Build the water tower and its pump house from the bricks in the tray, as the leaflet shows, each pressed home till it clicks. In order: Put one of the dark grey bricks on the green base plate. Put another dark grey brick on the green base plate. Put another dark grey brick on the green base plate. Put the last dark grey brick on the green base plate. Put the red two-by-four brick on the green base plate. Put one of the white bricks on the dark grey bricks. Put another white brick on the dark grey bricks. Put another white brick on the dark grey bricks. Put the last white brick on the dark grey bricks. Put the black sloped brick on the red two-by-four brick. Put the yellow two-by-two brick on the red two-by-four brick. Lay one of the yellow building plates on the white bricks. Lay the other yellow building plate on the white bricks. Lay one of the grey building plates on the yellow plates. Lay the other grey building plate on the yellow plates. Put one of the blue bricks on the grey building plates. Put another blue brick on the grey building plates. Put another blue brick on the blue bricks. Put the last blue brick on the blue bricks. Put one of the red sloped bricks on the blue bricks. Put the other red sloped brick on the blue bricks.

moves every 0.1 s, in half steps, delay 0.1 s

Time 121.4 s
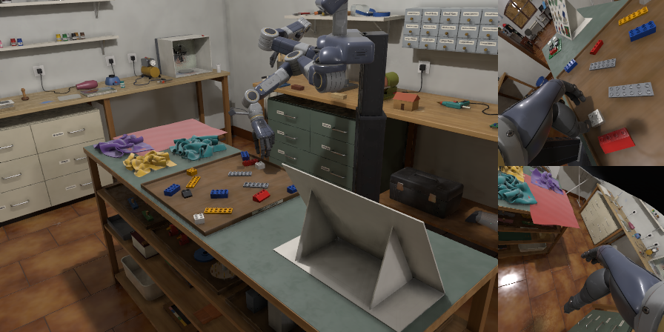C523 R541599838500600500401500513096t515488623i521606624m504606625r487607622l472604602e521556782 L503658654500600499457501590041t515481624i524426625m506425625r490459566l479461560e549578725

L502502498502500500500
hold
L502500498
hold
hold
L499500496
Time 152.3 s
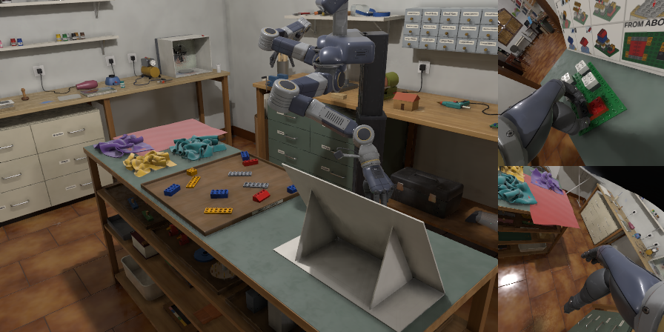C523 R541599837500600500401500513096t515488623i521606624m504606625r487607622l472604602e521557782 L590665539500600499474501597026t514474624i524433625m507433625r490457556l478458551e525584597

hold
L502502502
L502496502e502490498
L504494501
hold
L502500502
L502506502
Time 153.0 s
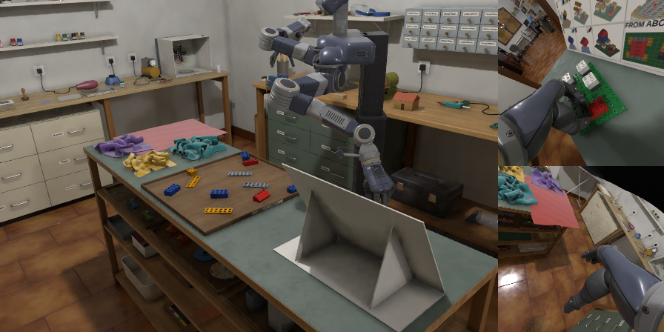C523 R541598837500600500401500513096t515488623i521606624m504606625r487607622l472604602e521557782 L590665539500600500474500597026t514474624i524433625m507433625r490457556l478458551e525583597

L502510500
L502512500
hold
hold
hold
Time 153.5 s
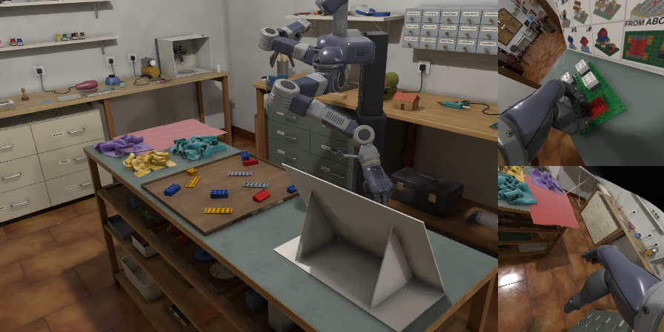C523 R541599837500600500401500513096t515488623i521606624m504606625r487607622l472604602e521557782 L590666539500600500474500597026t514474624i524433625m507434625r490457556l478458551e525584597

L502514502t503470489i499515495m499516494
L502518502t503468488i498516495m499517493
L502520500
L500520502t503467487
L500522502
L502524500
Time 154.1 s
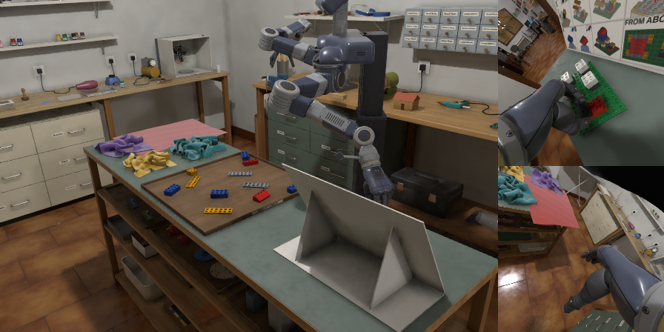C523 R541599838500600500401500513096t515488623i521606624m504606625r487607622l472604602e521557782 L590667539500600499474501597025t514474624i524434625m507434625r490457556l478458551e525585597

hold
hold
hold
L500512502t504468488m499515494
L500502502t503476493i499511497m499512496e500492500
L502500502t501492498i500504499m500504498
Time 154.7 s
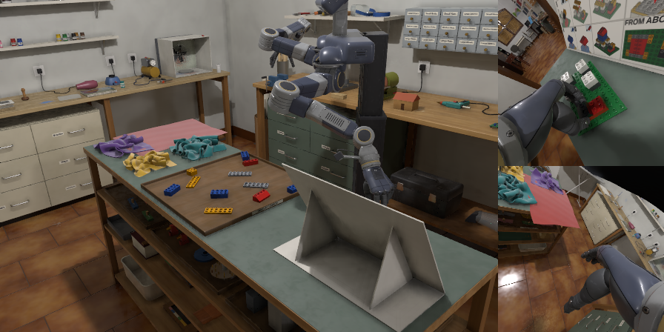C523 R541599837500600500401500513096t515488623i521606624m504606625r487607622l472604602e521557782 L590666539500600500474500597026t515475624i524434625m507434625r490457556l478458551e525585597

Lt500501500i500499500m500499500
Lt500502500i500498500m500498500
Lt500503500i499497500m500497500
Lt500504500i500496500m500497500
L502500500t500504500i500495500m500494500r500500503l500502504
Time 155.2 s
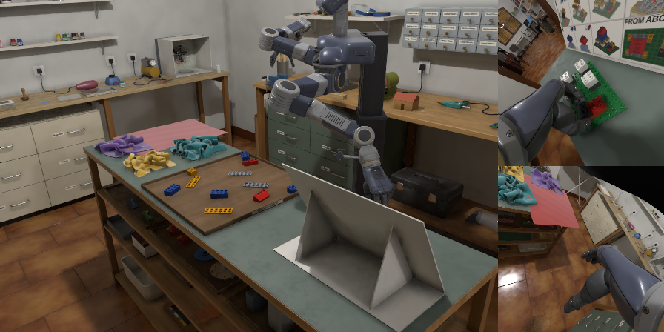C523 R541598837500600500401500513096t515488623i521606624m504606625r487607622l472604602e521557782 L590667540500600500474500597033t515478624i524430625m507430625r490457556l478458551e525584597

Li500497500m500496500r500501503l500501503
Lt500501500m499497500r500502507l501502506
Lr500501504l500500503
L500494500l500500503
L494474501m500499500r500500502l500500502
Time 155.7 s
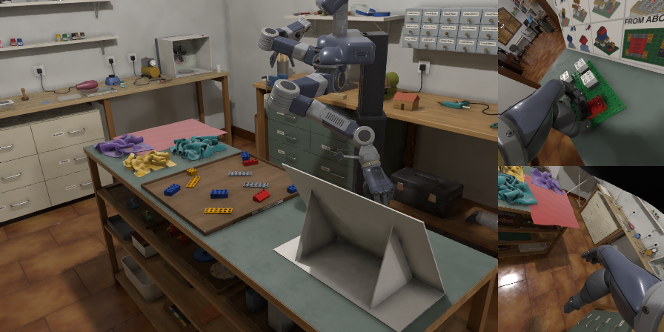C523 R541598837500600500401500513096t515488623i521606624m504606625r487607622l472604602e521557782 L590666539500600500474500597039t514481624i524427625m506426625r490459562l478460557e525584597

L481454506500502500500t501502500i500498500m500498500
L444452515500508500500r500500502e461452540
L406462522500512500500i500498500r500500502l500500501e445452563
L383480526500514500500e438466581
L375494528500516500500e443476586
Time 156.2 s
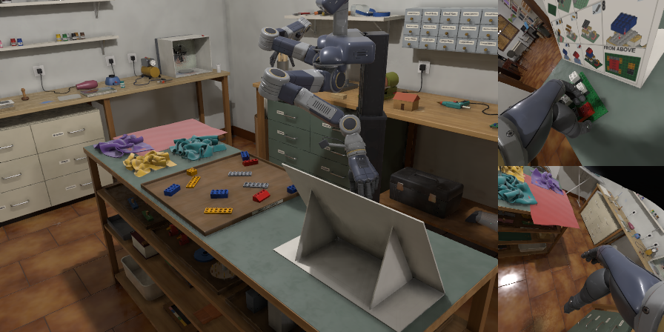C523 R541599837500600500401500513096t515488623i521606624m504606625r487607622l472604602e521557782 L571656543500600499482501598043t515482624i524424625m506424625r490459565l478460559e513574610

L373500528502518500500r500501501l501501501e450476589
L373500528502518502500e459476587
L375500530500520502500e469476583
L374500532500522500500e478476577
L374500534500520500500e484472576
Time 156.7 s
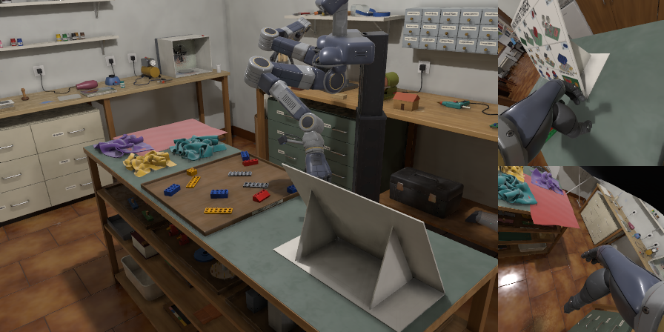C523 R541598837500600500401500513096t515488623i521606624m504606625r487607622l472604602e521557782 L536656551500600500500500600043t515483624i524424625m506424625r490460566l479461560e503567633

L375500538500520500500e491472569
L380500545500522500500e496474564
L381498551500522502500e499476561
L385498558500522502500e496496574
L388498566500522500500e496508578
